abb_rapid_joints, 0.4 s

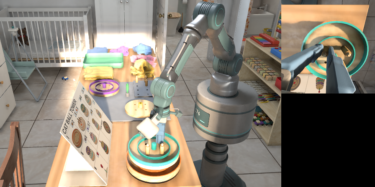R joints -27 38 96 0 46 61, 553 262 109, 0 1 -100, 57 82 1, 16. Torso joints 170. Base. Camera 977 1077 823, -33 -82 -47, -93 37 1
MoveAbsJ [-26.5,38.2,95.6,0.3,45.6,60.8], vmax, fine, tool0;
g_MoveTo 16.2;
Set_torso [170.1];
Set_base [0.0,0.0,0.0];

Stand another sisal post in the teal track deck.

MoveAbsJ [-26.6,38.3,95.7,0.3,45.4,60.9], vmax, fine, tool0;
g_MoveTo 27.3;
